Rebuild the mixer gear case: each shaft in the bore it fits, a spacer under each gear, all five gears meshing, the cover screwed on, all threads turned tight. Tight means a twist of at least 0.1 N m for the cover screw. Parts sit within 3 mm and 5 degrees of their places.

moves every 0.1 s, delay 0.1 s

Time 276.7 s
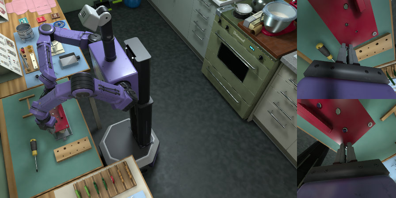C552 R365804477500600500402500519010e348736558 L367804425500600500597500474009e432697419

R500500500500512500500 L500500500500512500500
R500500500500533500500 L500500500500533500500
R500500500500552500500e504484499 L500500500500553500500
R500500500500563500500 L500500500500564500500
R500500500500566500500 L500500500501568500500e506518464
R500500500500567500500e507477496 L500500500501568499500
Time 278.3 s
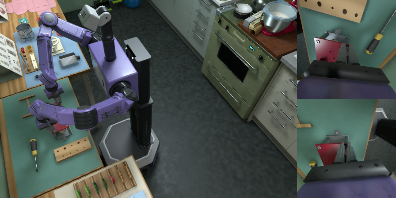C552 R365804477500600500586500550010e359711552 L367804425500600500408500460009e436717390

R501500499500567500500 L500500500501568500500e503524485
R501500499500567500500 L500500500501568500500
R500500499500567500500e525476483 L500500500501568500500
R500500499500567500500 L500500500501568500500
R500500500500567500500 L500500500500568501500e502522491
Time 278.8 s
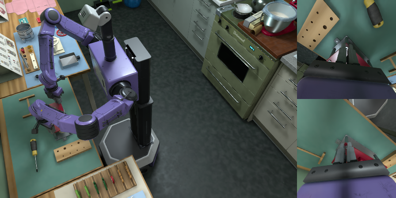C552 R365804477500600500590500457010e368701546 L367804425500600500416500554009e437727385

R500500500500567500500 L500500500500568500500
R500500500500567500500e530482479 L500500500500568500500
R500500500500567500500 L500500500500568500500
R500500500500567500500 L500500500501568500500e501520494
R500500500501567500500 L500500500501568500500
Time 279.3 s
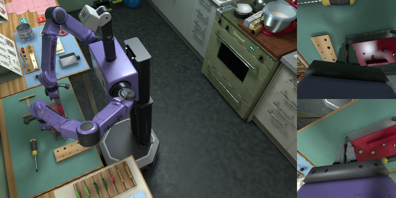C552 R365804477500600500515500401010e380693538 L367804425500600500499500600009e437735382

R500500500501567500500e531491478 L500500500501568500500e501522495
R500500500501566500500 L500500500500568500500
R500500500500555501500 L500500500500556500500
R500500500500535501500 L500500500500536500500
hold
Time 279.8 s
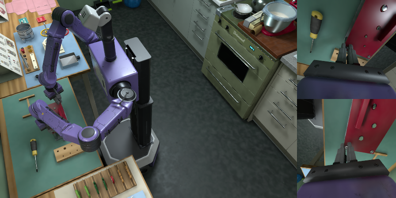C552 R365804477500600500429500430010e393689528 L367804425500600500581500558010e437742380

hold
hold
hold
R500500501500500500514 L500500500500500500514
hold
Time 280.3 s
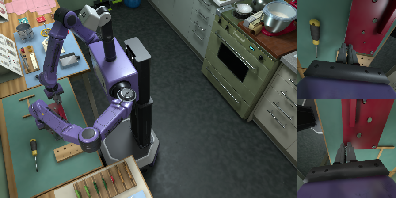C552 R365804477500600500420500440009e395688527 L367804425500600500589500546009e437743380

hold
hold
hold
hold
hold
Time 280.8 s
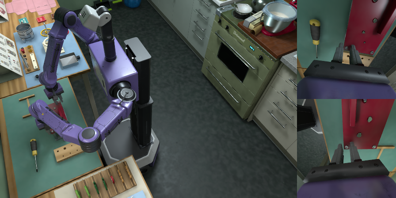C552 R365804477500600500420500441023e395688527 L367804425500600500589500547023e437743380

hold
R500496500 L500496501
R500492500 L500491501
R500484500 L500484500
R500479500 L500479500e502492500
R500479500 L500479500e502492500
R500483500500496500500 L500483500500496500500e500494501
